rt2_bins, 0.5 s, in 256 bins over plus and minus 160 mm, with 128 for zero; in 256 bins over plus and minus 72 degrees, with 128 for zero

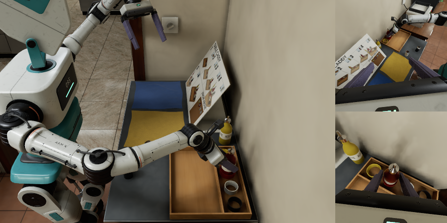R 756 -169 67, 60 23 -77, 35 -94 0, 59. L 449 204 388, 38 -52 -76, -77 -64 5, 128. Base. Camera 534 -893 885, -1 79 -62, 100 1 -1

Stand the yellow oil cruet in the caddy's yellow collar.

0 105 120 173 128 128 128 137 128 128 128 128 128 128 0 128 128 128
